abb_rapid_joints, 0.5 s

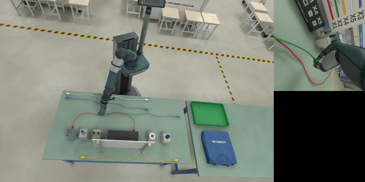R joints 55 37 112 -12 -37, 382 -482 908, -19 -36 -91, 89 -45 -1, 3, tips 15 34 124, 16 58 126, 7 45 63. Torso joints 660. Base. Camera 919 -593 2248, -39 35 -85, 48 87 14
MoveAbsJ [55.5,37.1,112.2,-11.9,-36.9], vmax, fine, tool0;
g_MoveTo 2.7;
Set_thumb [15.3,33.8,123.6];
Set_index [15.7,58.0,125.5];
Set_middle [6.8,44.8,62.8];
Set_torso [659.8];
Set_base [0.0,0.0,0.0];

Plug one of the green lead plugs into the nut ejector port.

MoveAbsJ [55.5,37.6,106.4,-0.4,-64.2], vmax, fine, tool0;
g_MoveTo 0.0;
Set_thumb [16.9,49.0,118.6];
Set_index [18.8,41.1,119.2];
Set_middle [6.7,44.9,62.8];
